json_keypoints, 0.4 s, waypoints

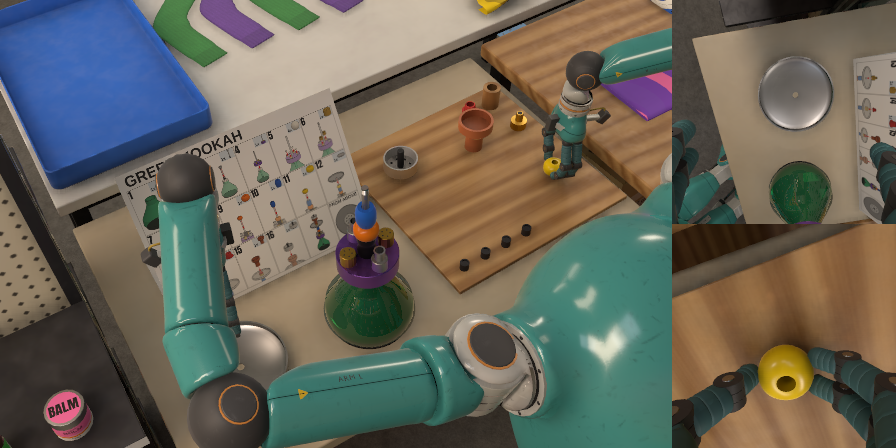R 430 -364 34, 4 10 -99, -92 39 0, 34, tips 0 -26 145, 12 26 146, -12 25 146. L 453 404 273, 1 0 -100, 93 -36 0, 126, tips 0 75 145, 12 -74 147, -12 -74 147. Base. Camera -228 661 1231, 53 -37 -76, -63 -78 -5
{"right": {"points": [425.4, -375.8, 153.1, 454.8, -375.0, 33.6, 404.9, -353.6, 33.8], "thumb": [0.0, -26.1, 145.3], "index": [11.5, 25.5, 146.2], "middle": [-11.5, 25.2, 146.4]}, "left": {"points": [452.0, 404.1, 393.5, 521.0, 378.2, 273.8, 384.5, 430.5, 273.1], "thumb": [0.0, 75.1, 145.4], "index": [11.5, -74.0, 146.6], "middle": [-11.5, -74.0, 146.6]}, "base": [0.0, 0.0, 0.000]}

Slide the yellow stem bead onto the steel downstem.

{"right": {"points": [424.6, -352.5, 219.6, 447.3, -348.7, 100.2, 411.2, -333.2, 100.2], "thumb": [0.0, -15.2, 142.0], "index": [11.5, 17.4, 143.8], "middle": [-11.5, 17.1, 144.1]}, "left": {"points": [452.0, 404.1, 393.5, 520.9, 378.2, 273.9, 384.5, 430.5, 273.2]}, "base": [0.0, 0.1, 0.000]}
